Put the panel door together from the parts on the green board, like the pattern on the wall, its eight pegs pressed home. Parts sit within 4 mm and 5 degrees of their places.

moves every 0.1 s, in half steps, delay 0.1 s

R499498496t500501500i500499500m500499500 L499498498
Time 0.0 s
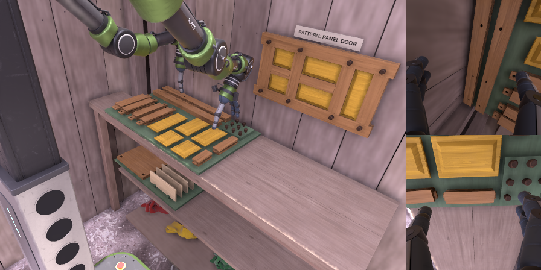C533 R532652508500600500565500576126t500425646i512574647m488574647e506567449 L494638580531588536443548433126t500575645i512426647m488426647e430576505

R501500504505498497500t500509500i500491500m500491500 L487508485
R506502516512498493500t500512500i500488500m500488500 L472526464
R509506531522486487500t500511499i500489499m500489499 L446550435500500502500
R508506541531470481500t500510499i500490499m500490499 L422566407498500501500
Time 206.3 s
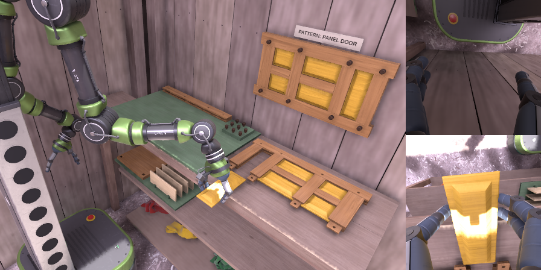C533 R520682431498600502427497569066t500459645i512542646m488542646e423630453 L335744536488598488432483429126t500575645i512426647m488426647e314628514

R509498523
R513500524
R521500526
R527500531
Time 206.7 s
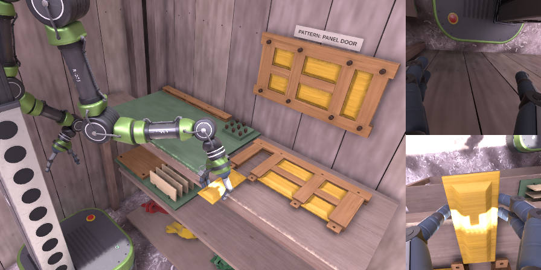C533 R521682435498600502428497569066t500459645i512542646m488542646e424630453 L335744536488598488432483429126t500575645i512426647m488426647e314628514

R536500540
R544500548
R549500551
R551500554
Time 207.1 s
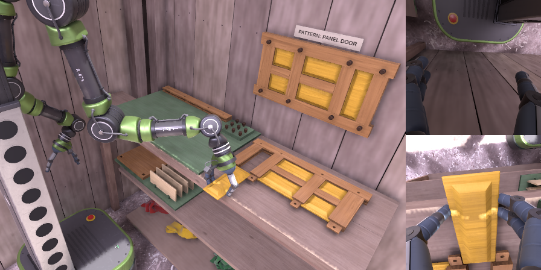C533 R526682440497600502428497569066t500459645i512542646m488542646e429629454 L335744536488598488432483429126t500575645i512426647m488426647e314628514

R551500554
R549500553
R542500547
R532500537
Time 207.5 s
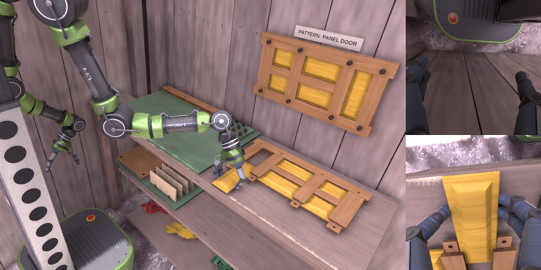C533 R535682449497600502428497569066t500459645i512542646m488542646e437626456 L335744536488598487432483429126t500575645i512426647m488426647e314628514

R519500523
Rt500517498i500485499m500485499
Rt500506500i500495500m500495500
Rt500499500i500501500m500501500
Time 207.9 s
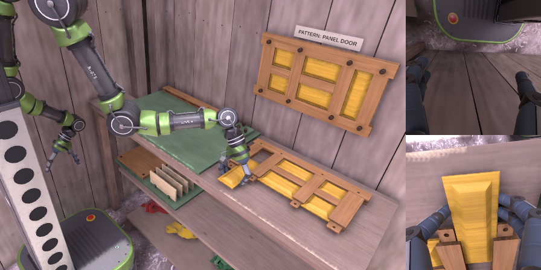C533 R539682453497600502428497569066t500459645i512542646m488542646e442625457 L335744536488598487432483429126t500575645i512426647m488426647e314628514

Rt500498500i500502500m500502500
Rt500497500i500503500m500503500
Rt500496500i500504500m500504500
Rt500494500i500504500m500504500
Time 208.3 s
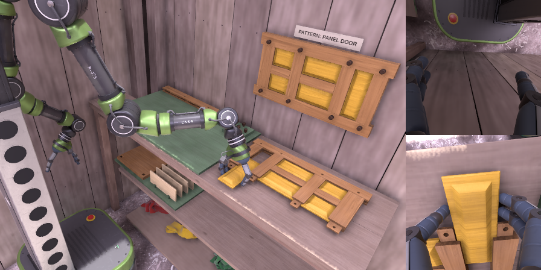C533 R539682454498600502428497569072t500456645i512545646m488545647e442625457 L335744536488598487432483429126t500575645i512426647m488426647e313628514

Rt500494500i500502500m500502500
hold
Rt500499500
R498496500t500501500
R498486500
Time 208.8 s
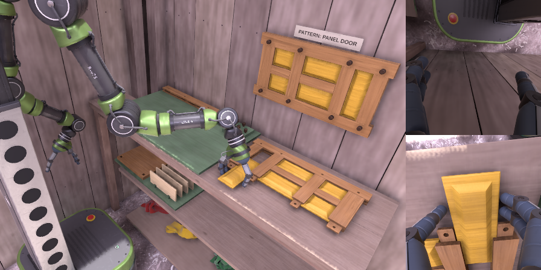C533 R539682454498600502428497569081t500450645i512548646m488548647e442625457 L335744536488598487432483429126t500575645i512426647m488426647e313628514

R496472499
R483460496505500505500
R467456490510500511500
R446460485518500519500
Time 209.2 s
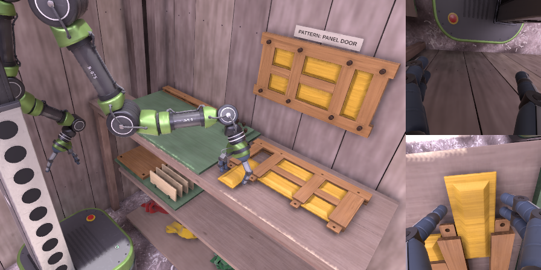C533 R538678453496600503428495569080t500451645i512548646m488548647e442625457 L335744536488598487432482429126t500575645i512426647m488426647e313628514

R431470479523500524500
R423480477524500527500
R425490480525500525500
R440506483520500519500
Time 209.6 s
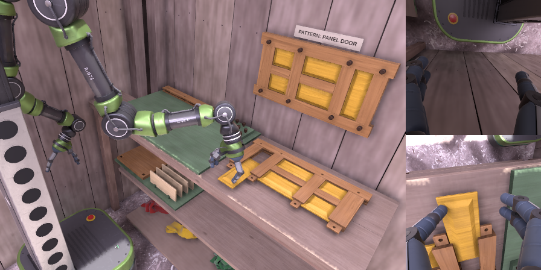C533 R529674451486598513429481568080t500451645i512548646m488548647e439626455 L335744536488598487432483429126t500575645i512426647m488426647e313628514

R461522491513500514500
R485526503
R506522516
R524512528
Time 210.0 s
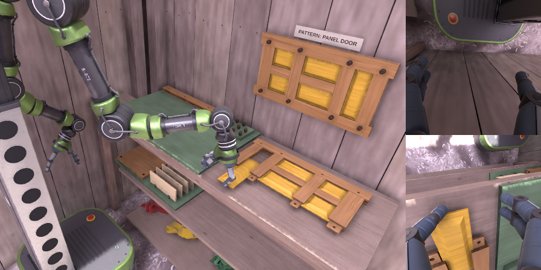C533 R522676450477595522432468566080t500451645i512548646m488548647e437627453 L335744536488598488432483429126t500575645i512426647m488426647e313628514

R536504540
R542500547
R543498550t500500501
R545498552
